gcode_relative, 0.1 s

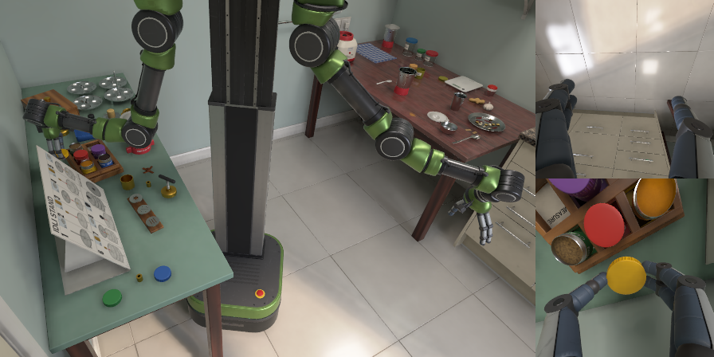R 26 -702 103, 0 -2 -100, 94 33 -1, 43, tips 0 -29 144, 12 30 146, -12 31 146. L 229 820 127, 6 14 -99, -89 -44 -11, 126, tips 0 75 145, 12 -74 147, -12 -74 147. Base. Camera 1104 145 1012, -75 -2 -66, -8 100 6

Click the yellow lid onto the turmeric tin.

T1 G91 G1 X1.4 Y21.5 Z5.4 A0.1 B0.1 C-1.7 S27.9
